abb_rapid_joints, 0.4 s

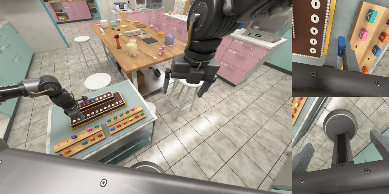R joints 156 8 -127 122 -34 43 -156, 377 -86 499, 0 0 -100, 0 -100 0, 110. L joints 85 73 -108 111 -70 -9 75, 386 487 155, -1 0 -100, -79 -62 1, 11. Torso joints 859. Camera 126 11 751, 64 9 -77, 13 -99 0
T_ROB_R: MoveAbsJ [155.8,8.5,-126.7,122.4,-34.3,43.4,-155.5], vmax, fine, tool0;
T_ROB_R: g_MoveTo 110.0;
T_ROB_L: MoveAbsJ [85.5,72.6,-107.7,110.8,-70.0,-8.6,74.8], vmax, fine, tool0;
T_ROB_L: g_MoveTo 10.9;
Set_torso [859.0];

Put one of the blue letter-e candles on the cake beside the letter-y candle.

T_ROB_R: MoveAbsJ [155.6,8.5,-126.7,122.6,-34.3,43.2,-155.4], vmax, fine, tool0;
T_ROB_L: MoveAbsJ [89.4,60.2,-107.8,89.9,-71.8,-0.2,67.8], vmax, fine, tool0;
T_ROB_L: g_MoveTo 0.0;
Set_torso [860.4];
